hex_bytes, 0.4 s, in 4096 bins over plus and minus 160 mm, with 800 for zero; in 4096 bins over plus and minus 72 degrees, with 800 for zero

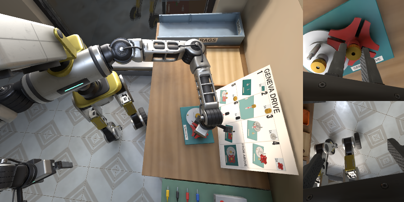R -435 590 -34, 0 100 0, -91 0 -42, 110. L 172 753 158, 0 100 1, -59 1 -81, 24. Base. Camera 824, -9 92 39, 99 10 0

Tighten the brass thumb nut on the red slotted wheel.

8008008008008008000008047FA80280480DD29FFF800800800
